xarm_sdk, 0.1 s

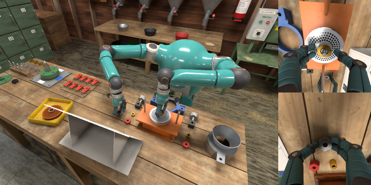R 525 -256 21, -1 -1 -100, -100 -1 1, 31, tips 0 -24 146, 12 24 147, -12 24 147. L 496 -1 123, 0 0 -100, 100 0 0, 49, tips 0 34 145, 12 -32 147, -12 -32 147. Base. Camera 1025 134 726, -68 -34 -66, -44 90 -1
right.set_servo_cartesian([524.8, -255.7, 20.6, 179.5, -0.4, -89.6])
right.set_gripper_position(207)
right.move_thumb(0.0, -23.7, 146.4)
right.move_index(11.5, 24.4, 147.0)
right.move_middle(-11.5, 23.7, 147.1)
left.set_servo_cartesian([495.6, -1.1, 122.9, -179.9, -0.1, 89.8])
left.set_gripper_position(328)
left.move_thumb(0.0, 33.8, 145.2)
left.move_index(11.5, -32.1, 146.8)
left.move_middle(-11.5, -32.0, 146.9)
base.move(0.0, 0.0, 0.0)

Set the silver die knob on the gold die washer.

right.set_servo_cartesian([524.9, -255.7, 20.5, 179.5, -0.4, -89.6])
right.set_gripper_position(93)
right.move_thumb(0.0, -5.7, 139.4)
right.move_index(11.5, 11.4, 143.0)
right.move_middle(-11.5, 10.7, 143.1)
left.set_servo_cartesian([495.6, -1.2, 123.1, -179.9, -0.1, 89.8])
left.set_gripper_position(363)
left.move_thumb(0.0, 36.2, 145.2)
left.move_index(11.5, -35.2, 146.7)
left.move_middle(-11.5, -34.6, 146.8)
base.move(0.1, -0.1, 0.0)
